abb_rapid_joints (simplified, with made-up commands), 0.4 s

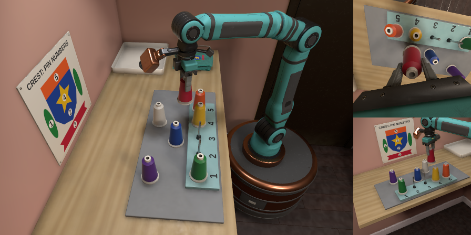R joints -5 -2 84 0 98 5, 626 53 231, 0 -1 -100, 0 100 -1, 46. Camera 900 783 787, -23 -69 -69, -95 31 0
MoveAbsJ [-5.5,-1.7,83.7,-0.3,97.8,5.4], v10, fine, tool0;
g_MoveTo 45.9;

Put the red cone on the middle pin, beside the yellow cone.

MoveAbsJ [-15.7,-1.9,84.0,0.0,97.8,15.7], v300, fine, tool0;
g_MoveTo 39.9;
